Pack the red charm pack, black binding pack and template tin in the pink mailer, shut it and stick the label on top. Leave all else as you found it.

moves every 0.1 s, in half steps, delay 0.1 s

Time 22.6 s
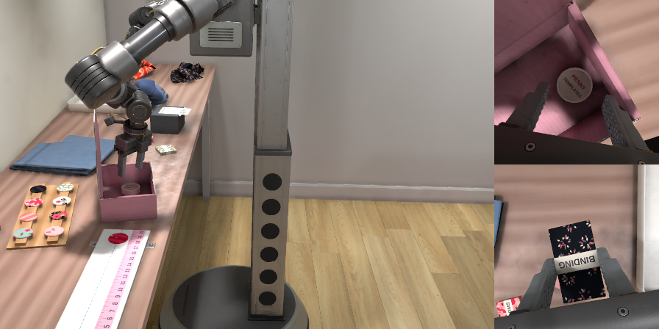C524 R373665804460591493484500599049e441581853 L412679654482598511554500584065e406592588

L500422500
L500438500e454446530
L501460498e464454525
hold
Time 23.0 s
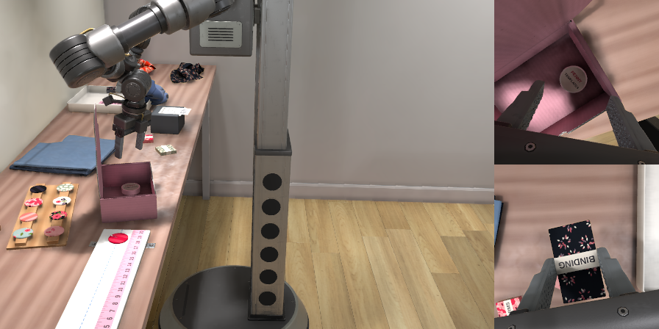C524 R373665804460591493484500599049e441581853 L412666654482598511554500584076e397582593

L501494498
hold
L500500500
hold
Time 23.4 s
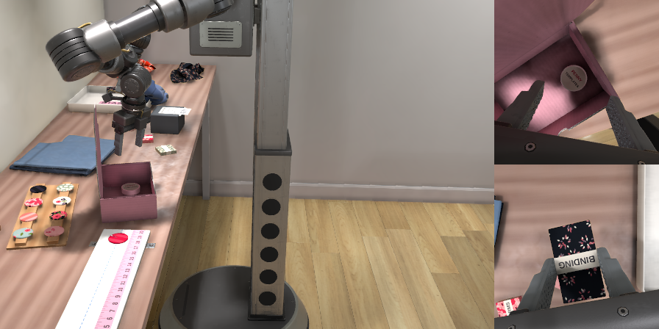C524 R373665804460591493484500599049e441581853 L412665654482598511554500584076e396581593

hold
hold
B498500494
B494500483
B489500470
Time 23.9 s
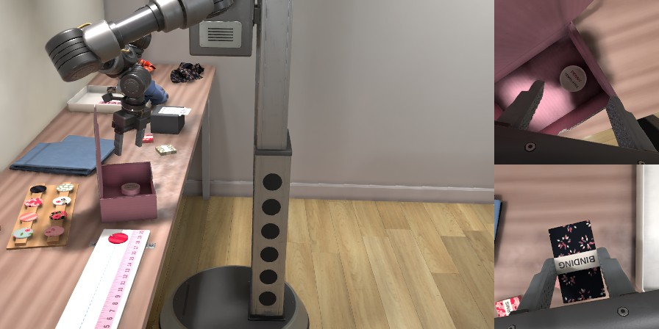C524 R374665805460591494485500599049e441581853 L412666654482598511555500584076e396581594

R505498504 B484501458
R507498504 B480501447
L503498503 B476501438
R504498501 B474502432
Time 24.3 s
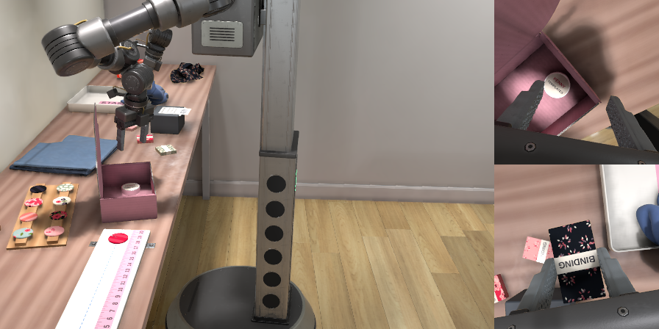C524 R396665819460591499498500600049e465581858 L413665665484598513565500576076e390581605

L500500500 B472502425
B471502423
B470502423
R502500499500502500500 B470502421
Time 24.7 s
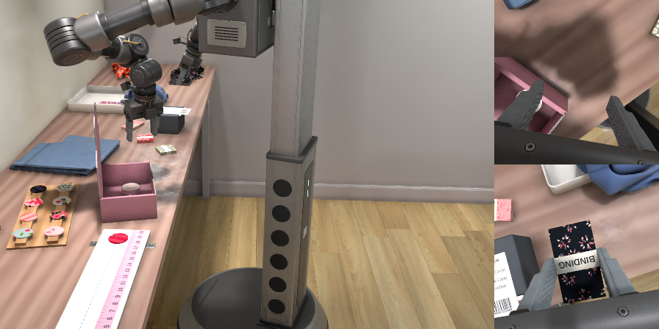C524 R441665837460591509523500597049e523580857 L419665684488598517582500557076e382581634

B471502424
B473502429
B475502436
R496500499 B478502443
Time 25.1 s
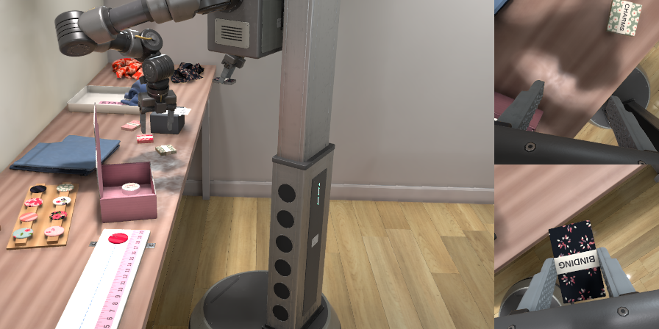C524 R484665844463591518544500590049e567580845 L429665699492598519593501538076e381581658

B482501454
B486501464
R494498498 B490501475
L496502499 B495501486
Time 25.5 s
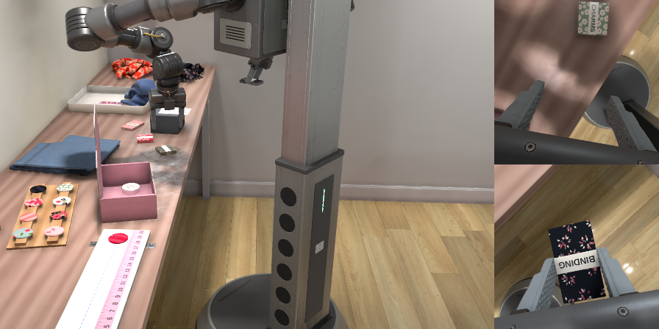C524 R506665843466591522554500584049e589581835 L435665705494598520596501527076e383581671

R494500500 L497500497
hold
hold
R500500500500498500500
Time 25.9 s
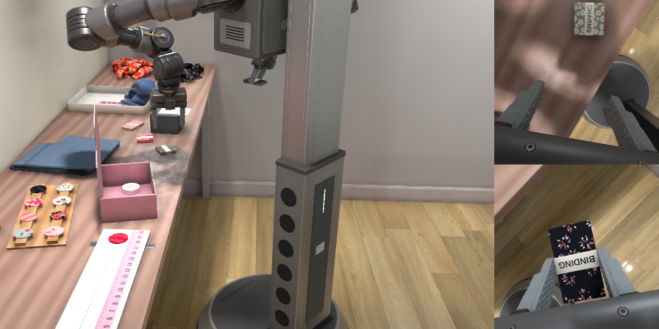C524 R506665843466591522554500584049e589581835 L434665706494598520596500527076e383581671

hold
hold
hold
hold
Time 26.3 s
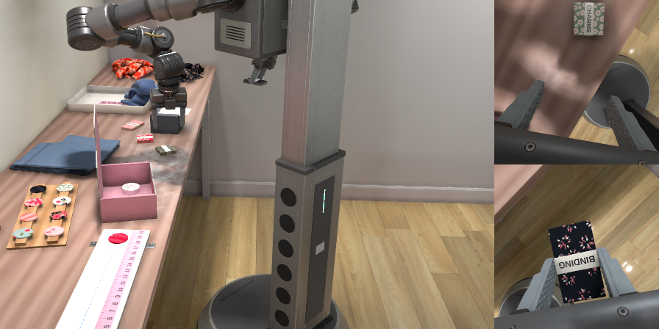C524 R506665843466591522554500584049e589581835 L435665706494598520596500527076e383581671

L473510515497510503500
L445522532493524509500
L420530554487542515500
L411532570482556520500
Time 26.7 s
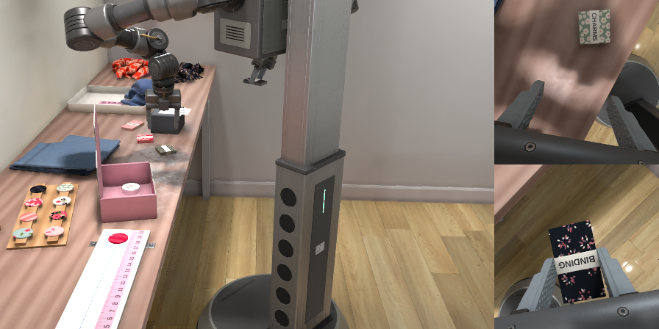C524 R506665843466591522554500584049e589581835 L425669711491598517599507511076e382580669

L419528581477566522500e510482574
L432522585475570522500e519480595
L449514585475572522500e528482604
L462510581473570521500e538486607
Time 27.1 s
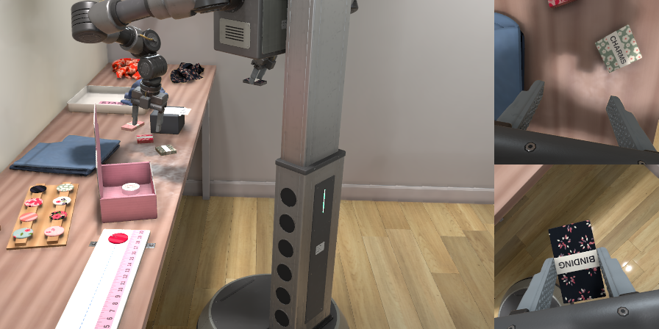C524 R506665843466591521554500584049e589581835 L411674728482598506591519463076e386577685

L473508580472570519500e548486609
L479508581470570518500
L484508585468570516500
L488510586468566516500
